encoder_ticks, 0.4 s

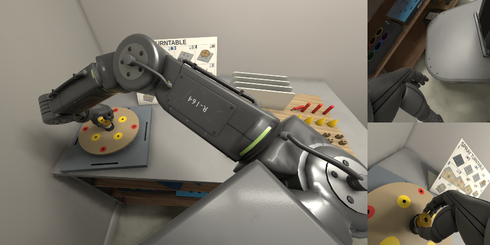R joints 104 -14 -131 61 92 -79 123, 585 31 922, 0 -1 -100, 62 -78 1, 25, tips 12 19 104, 20 57 106, 6 57 106, -8 36 47, -18 35 43. L joints 12 35 -105 61 -12 -19 64, 110 258 432, -30 35 -89, -57 68 46, 81, tips 13 10 103, 18 -89 104, 3 -90 105, -11 -90 102, -24 -88 86. Torso joints 713. Base. Head -32 52. Camera 117 -38 1377, 52 -33 -79, -53 -85 0
3228,1892,557,2740,3100,1146,3451,25,12,19,104,20,57,106,6,57,106,-8,36,47,-18,35,43,2190,2447,850,2743,1908,1833,2781,81,13,10,103,18,-89,104,3,-90,105,-11,-90,102,-24,-88,86,713,0,0,2048,1682,2637

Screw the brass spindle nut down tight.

3213,2101,676,2998,2794,1345,3160,38,12,14,104,20,64,105,6,65,105,-8,35,50,-18,34,45,2191,2449,849,2747,1909,1831,2780,81,13,10,103,18,-89,104,3,-90,105,-11,-90,102,-24,-88,86,712,0,0,2048,1682,2637
